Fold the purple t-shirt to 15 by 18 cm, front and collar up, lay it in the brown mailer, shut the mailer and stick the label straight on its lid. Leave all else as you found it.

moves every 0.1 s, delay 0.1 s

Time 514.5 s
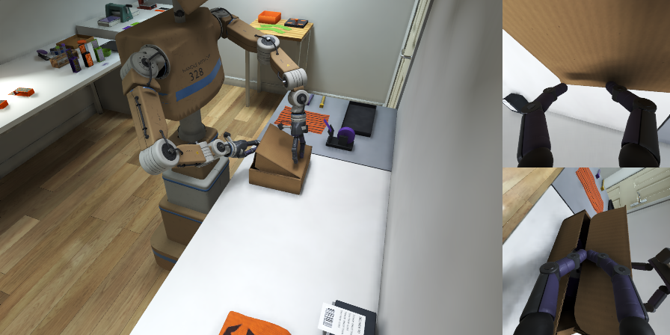C540 R504707528566542562557418495000t500494646i500507646e428652444 L546704509505592460543534584060t500539646i500462647e514622581

Ri500498499 L497501502
L497502503
Rt500502499
hold
L496503502
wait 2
Rt500502498 L496502502t500503501
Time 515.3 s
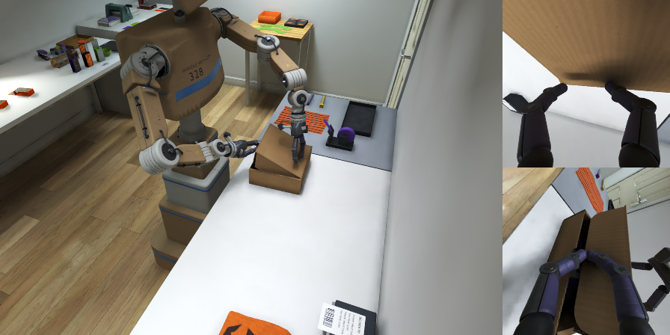C540 R504707528566542562558418495000t500493646i500506646e428652444 L546704509506592461543533584059t500538646i500462647e514622581

hold
Ri500499499
Rt500502499
hold
Lt500504501
R501500500
hold
R500501501
R500502501
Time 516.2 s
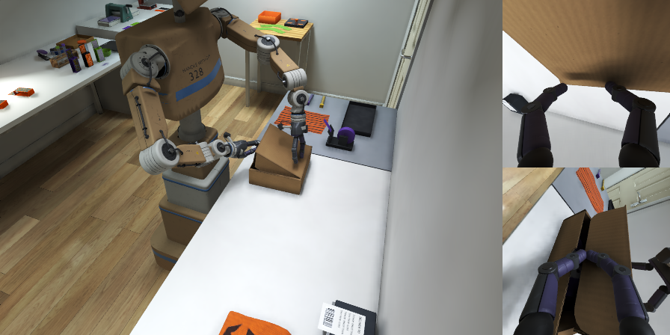C540 R504707528566542562557418495000t500493645i500506646e428652444 L546704509506592461543533584059t500538646i500462647e514622581

R500502501
R500502500
R500502501
R501503501
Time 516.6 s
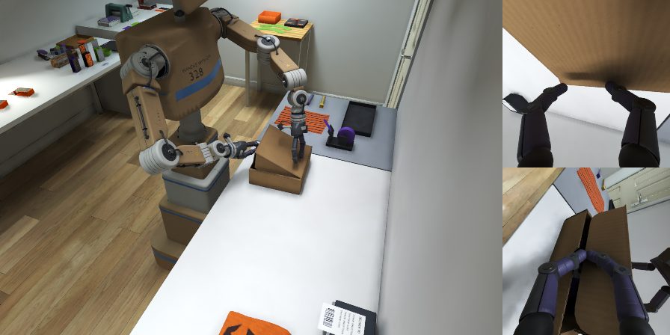C540 R503709528566542562558418495000t500493645i500506646e428652445 L546704509506592461543533584059t500538646i500462647e514622581

R500503501 L497503502t500504500
R500503501
R500503501
R500503501
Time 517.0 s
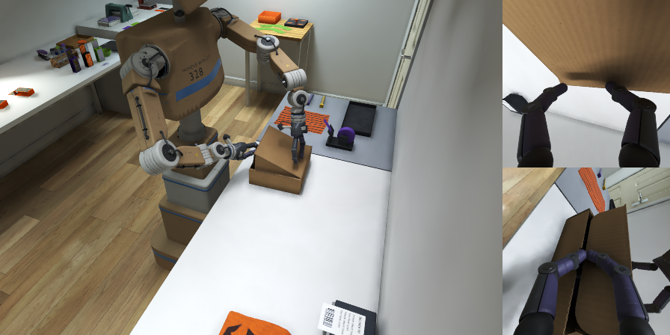C540 R503710529566542562557418495000t500493645i500506646e428653445 L546705509506592461543533584060t500538646i500462647e514622581

R500503501 Lt500504501
R500503501 L497502503
R500502501
R499502501 L497503503
